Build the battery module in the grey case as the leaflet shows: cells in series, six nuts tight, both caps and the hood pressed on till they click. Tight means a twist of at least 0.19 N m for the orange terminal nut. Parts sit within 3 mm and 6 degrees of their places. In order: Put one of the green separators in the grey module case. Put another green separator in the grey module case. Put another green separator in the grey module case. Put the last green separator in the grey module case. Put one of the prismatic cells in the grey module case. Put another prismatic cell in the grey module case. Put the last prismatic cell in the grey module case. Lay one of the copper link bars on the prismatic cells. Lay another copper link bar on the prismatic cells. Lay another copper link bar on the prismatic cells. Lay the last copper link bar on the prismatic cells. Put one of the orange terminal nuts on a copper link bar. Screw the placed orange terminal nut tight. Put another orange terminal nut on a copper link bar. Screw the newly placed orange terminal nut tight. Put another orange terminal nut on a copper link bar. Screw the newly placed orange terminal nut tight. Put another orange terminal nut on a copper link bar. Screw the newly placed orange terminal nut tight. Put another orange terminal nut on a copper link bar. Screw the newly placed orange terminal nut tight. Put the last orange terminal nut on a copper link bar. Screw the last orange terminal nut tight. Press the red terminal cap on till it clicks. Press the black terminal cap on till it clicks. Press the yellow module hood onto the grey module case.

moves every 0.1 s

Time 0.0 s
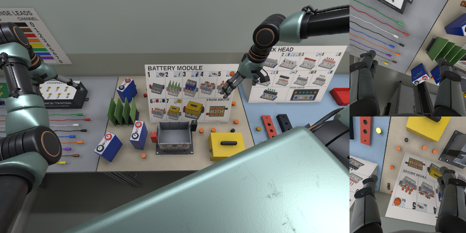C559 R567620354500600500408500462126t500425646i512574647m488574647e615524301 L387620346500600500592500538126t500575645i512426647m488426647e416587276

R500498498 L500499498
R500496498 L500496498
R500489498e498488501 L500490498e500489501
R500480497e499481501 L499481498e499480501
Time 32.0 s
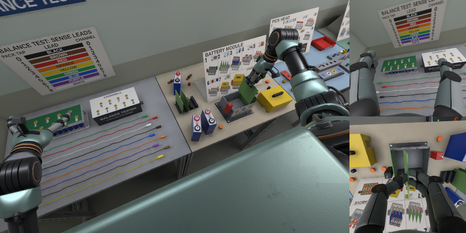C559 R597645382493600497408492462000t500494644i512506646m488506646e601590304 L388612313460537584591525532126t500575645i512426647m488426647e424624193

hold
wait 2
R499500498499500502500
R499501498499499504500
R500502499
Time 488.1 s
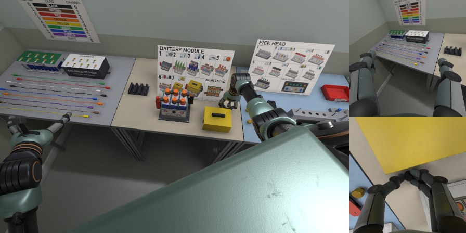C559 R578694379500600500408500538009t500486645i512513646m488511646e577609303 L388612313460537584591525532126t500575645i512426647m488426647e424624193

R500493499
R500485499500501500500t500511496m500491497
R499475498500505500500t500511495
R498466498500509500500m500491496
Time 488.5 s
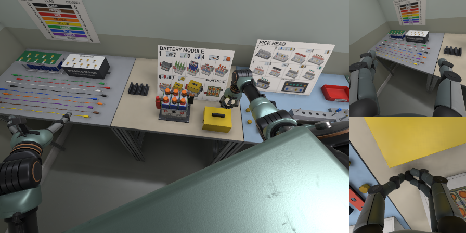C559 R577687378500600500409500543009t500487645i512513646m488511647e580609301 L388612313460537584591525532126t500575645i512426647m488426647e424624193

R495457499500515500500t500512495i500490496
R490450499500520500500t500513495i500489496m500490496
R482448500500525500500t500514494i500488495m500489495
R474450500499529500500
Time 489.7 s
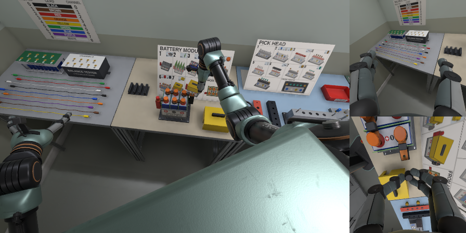C559 R531652381500600500530500595008t500487645i512513646m488511646e557611307 L389612313460537584591525532126t500575645i512426647m488426647e425624193

R470508500500524500500
R482510499500516501500
R493507499501508501500
R499502500501503500500
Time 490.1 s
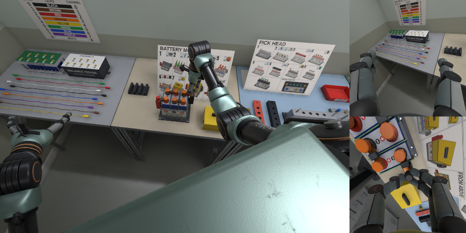C559 R524656381500600500549500587008t500487645i512513646m488511646e549611307 L389612313460537584591525532126t500575645i512426647m488426647e425624193

R501500499
hold
hold
hold
hold
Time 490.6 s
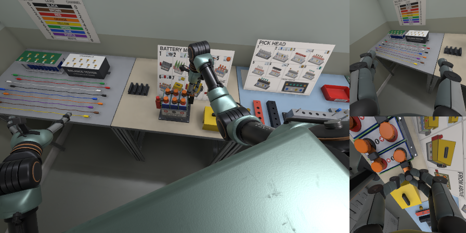C559 R524656381500600500549500587008t500487645i512513646m488511646e549611307 L389612313460537584591525532126t500575645i512426647m488426647e425624193

R502499499
hold
hold
hold
R500500498
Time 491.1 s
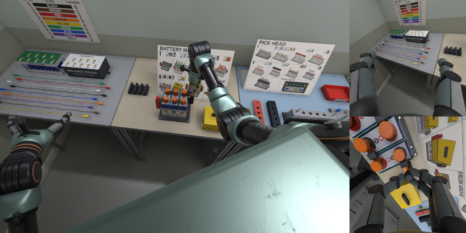C559 R524656381500600500549500587008t500487645i512513646m488511646e549611307 L389612313460537584591525532126t500575645i512426647m488426647e425624193

R500502498500500499500
R500502499
R500502499
R500503499
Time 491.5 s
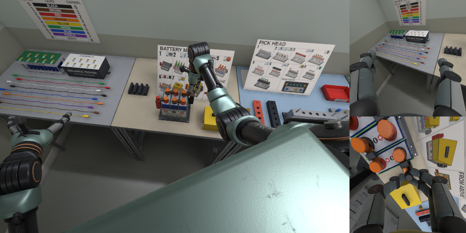C559 R524657381501600500549499587008t500487645i512513646m488511646e549611306 L389612313460537584591525532126t500575645i512426647m488426647e425624193

R501504498m500490496
R501503499
R501503499
hold
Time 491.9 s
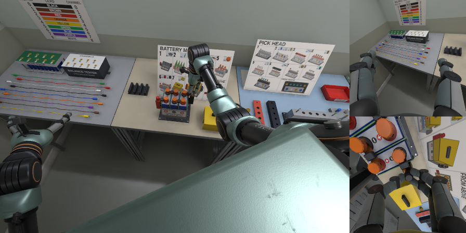C559 R524659381501600500549499587008t500487645i512513646m488511646e549611306 L389612313460537584591525532126t500575645i512426647m488426647e425624193

hold
hold
hold
R501503499
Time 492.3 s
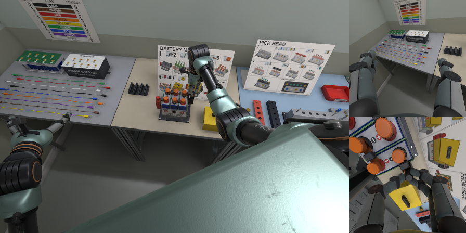C559 R524659381501600500549499587008t500487645i512513646m488511646e549611306 L389612313460537584591525532126t500575645i512426647m488426647e425624193

R501507499
R501508499
R501509499
R501510499500500500500
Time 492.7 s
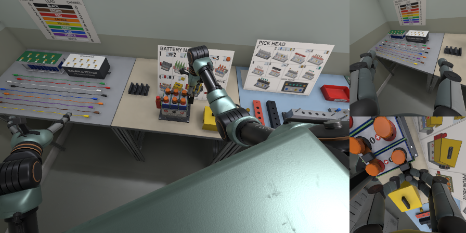C559 R524661382501600501549499587008t500487645i512513646m488510646e549612307 L389612314460537584591525532126t500575645i512426647m488426647e425624194

R502510499
R502510499
hold
hold
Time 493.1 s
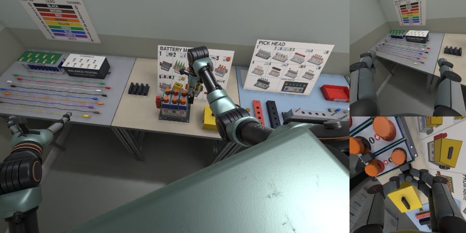C559 R524661382501600501549498587007t500487645i512512645m488510645e549612307 L388612314460537584591525532126t500575645i512426647m488426647e425624195

hold
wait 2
R501505499
R501501499
R501499499
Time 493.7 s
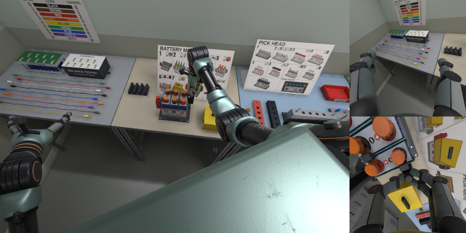C559 R524661382501600501549499587007t500487645i512512645m488510645e548612306 L388612314460537584591525532126t500575645i512426647m488426647e425624194

R501497499
R501496499
hold
hold
R501498499t500507497i500495498m500495498
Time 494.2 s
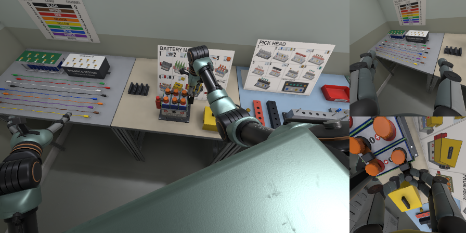C559 R524661381501600500549499587008t500486645i512513646m488510646e549612305 L389612313460537584591525532126t500575645i512426647m488426647e425624193

R501499499t500499500i500499500m500499500
Rt500498500i500501500m500501500
R500498499t500498500i500503500m500503500
R500493499t500497500i500504500m500504500
R500486499t500501500i500500499m500500499
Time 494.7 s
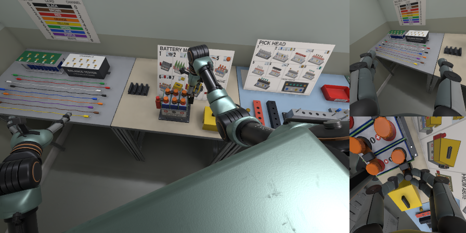C559 R524659381501600501549499587015t500483645i512516646m488513646e548612306 L389612313460537584591525532126t500575645i512426647m488426647e425624193

R501477499t500494500i500507500m500510500
R503474497t500494500
R514482489500496500500t500494500
R527496481500492500500t500497500
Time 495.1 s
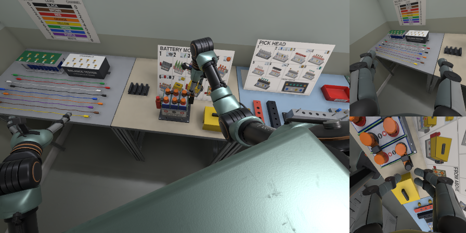C559 R528651379501600501546499589028t500477645i512522646m488522646e551612306 L389612313460537584591525532126t500575645i512426647m488426647e425624193

R538509475499489500500
R544515472499488501500
R546519470499487501500
R544520470500487500500
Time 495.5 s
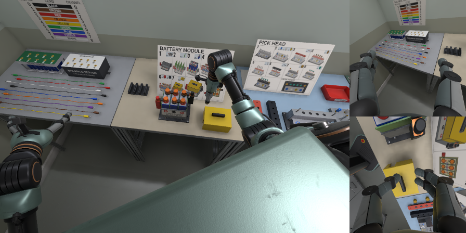C559 R545658367500600500529500596029t500476646i512522646m488522646e570616296 L388612313460537584591525532126t500575645i512426647m488426647e424624193

R541520472500488500500
R534517476499490501500
R526513482499493501500
R518509488500495500500
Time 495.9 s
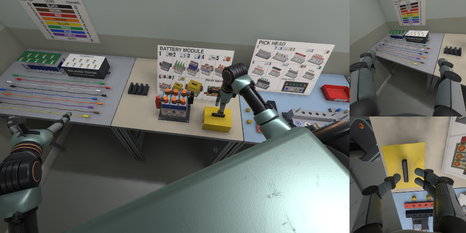C559 R558665359500600500517500599029t500476646i512522646m488522646e588614286 L388612313460537584591525532126t500575645i512426647m488426647e424624193

R509504493
R503501497500499500500
hold
hold
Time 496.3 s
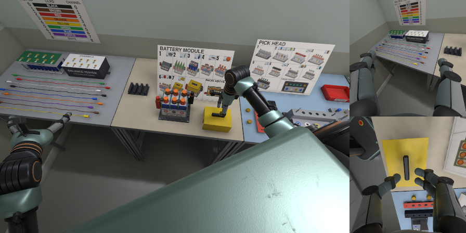C559 R560666358500600500515500599029t500476646i512522646m488522646e592613285 L388612313460537584591525532126t500575645i512426647m488426647e424624193

R499503498
R498508497
R498513497
R498516498
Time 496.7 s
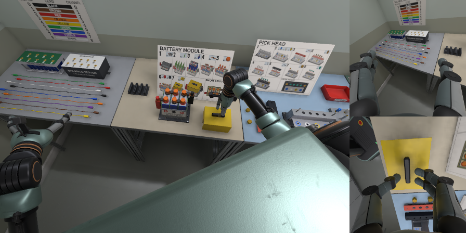C559 R559670357500600500515500599029t500476646i512522646m488522646e590614284 L388612313460537584591525532126t500575645i512426647m488426647e424624193

R498516499
R499514499t500504500i500497500m500497500
R500510499t500505500i500496500m500496500
R500507498t500505500
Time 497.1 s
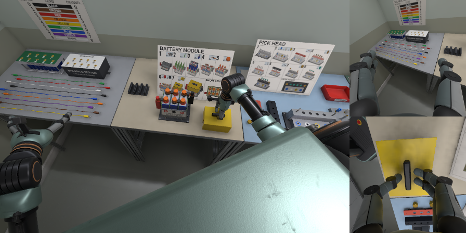C559 R559676357500600500515500599023t500480646i512520646m488520646e587616283 L388612313460537584591525532126t500575645i512426647m488426647e425624193

Rt500505500i500496500m500496500
Rt500505500i500496500m500496500
Rt500505500i500496500m500496500
Rt500505500i500496500m500496500
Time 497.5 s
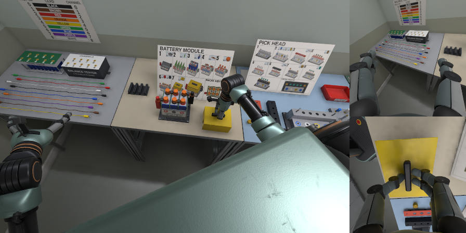C559 R559676357500600500515500599013t500485646i512515646m488516646e587616282 L388612313460537584591525532126t500575645i512426647m488426647e424624193

Rt500503500i500496500m500496500
Rt500500499i500496500m500496500
Rt500507497i500496499m500496499
Rt500520490i500487494m500487494
Rt500530483i500479490m500479490
R500499499t500532481i500477488m500477488
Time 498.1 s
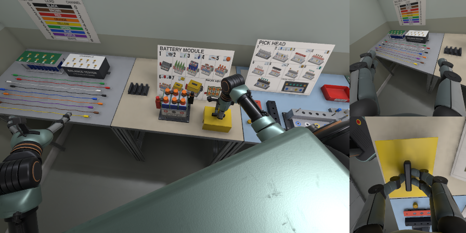C559 R559676357500600500515500599008t500488645i512513646m488513646e587616282 L388612313460537584591525532126t500575645i512426647m488426647e424624193

Ri500476488m500476488
hold
R500498499
R500494499
R500488499
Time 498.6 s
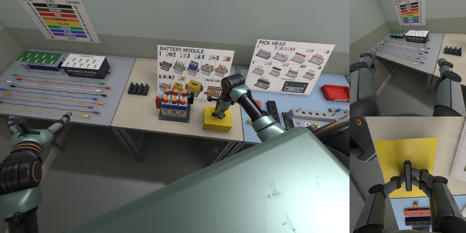C559 R559675357500600500515500599008t500489645i512513646m488513646e587616282 L388612313460537584591525532126t500575645i512426647m488426647e424624193

R500480499500499500500
R500473499
R500470499500499500500
R500470499
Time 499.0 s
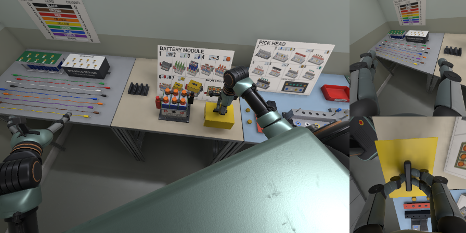C559 R559665357500600500514500599008t500489645i512513646m488513646e591613284 L388612313460537584591525532126t500575645i512426647m488426647e424624193

R500476499
R500481499500499500500
R500490499
R500495499
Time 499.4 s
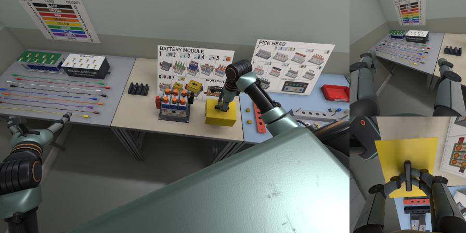C559 R559659357500600500513500599008t500489645i512513646m488513646e593611286 L388612313460537584591525532126t500575645i512426647m488426647e424624193

hold
hold
B496499500
B484496500
B470492500
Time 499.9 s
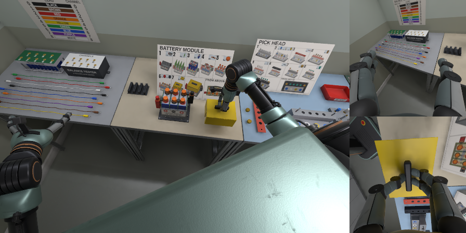C559 R559659356500600500513500599008t500489645i512513646m488513646e595611284 L389612313460537584591525532126t500575645i512426647m488426647e426624191

B463490500
B468492500
B482496500
hold
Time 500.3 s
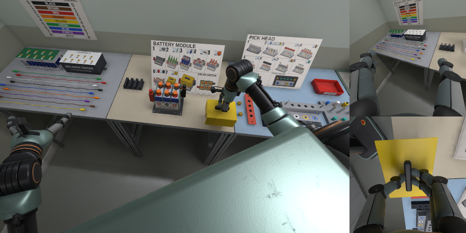C558 R558658358499600501513499599008t500489645i512513646m488513646e591611290 L388610314460536584591526532126t500575645i512426647m488426647e421624197

hold
hold
Rt500529482i500476487m500476487
hold
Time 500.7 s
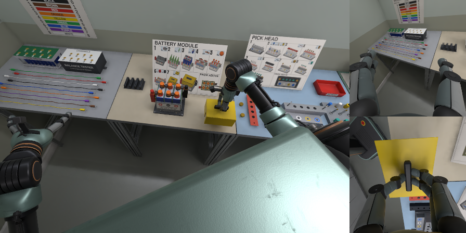C559 R560659356500600499513501599008t500489645i512513646m488513646e595611284 L389613313461538584591525532126t500575645i512426647m488426647e426624191

hold
hold
hold
hold
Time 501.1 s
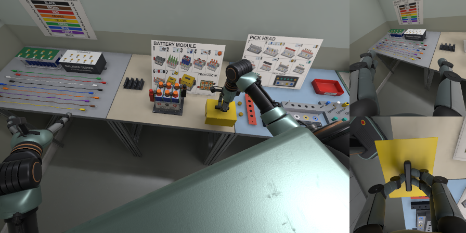C559 R559659358500600500513500599008t500488645i512513646m488513646e592611287 L388611314460537584591525532126t500575645i512426647m488426647e424624195

hold
R499488499
R498475498
R491464502501500500500
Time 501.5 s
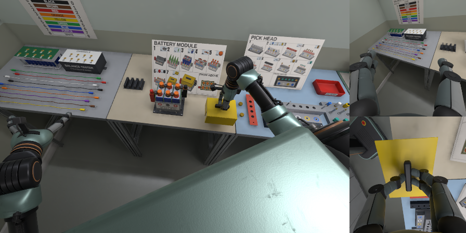C559 R559655357500600500513500599008t500488645i512513646m488513646e595609287 L389612313460537584591525532126t500575645i512426647m488426647e425624193

R482459507503500500500
R469460513509500501500
R459465518515500501500
R453473520515500502500
